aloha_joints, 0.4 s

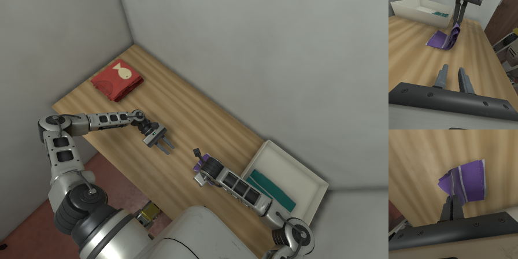R joints 79 10 -97 100 -103 83 8, 351 30 863, 0 0 -100, 99 -11 0, 3. L joints 33 72 -69 94 -31 57 -114, 340 229 837, 0 -91 -42, -100 0 0, 25. Torso joints 418. Base. Camera 224 61 1653, 31 16 -94, 63 -77 8
[0.568, 1.261, -1.204, 1.641, -0.534, 0.999, -1.995, 0.23, 1.373, 0.177, -1.701, 1.753, -1.796, 1.449, 0.138, 0.03, 0.418, 0.000, 0.000, 0.000]

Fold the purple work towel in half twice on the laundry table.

[0.568, 1.261, -1.204, 1.640, -0.534, 0.999, -1.995, 0.23, 1.442, 0.176, -1.632, 1.653, -1.697, 1.507, 0.030, 0.04, 0.418, 0.000, 0.000, 0.000]
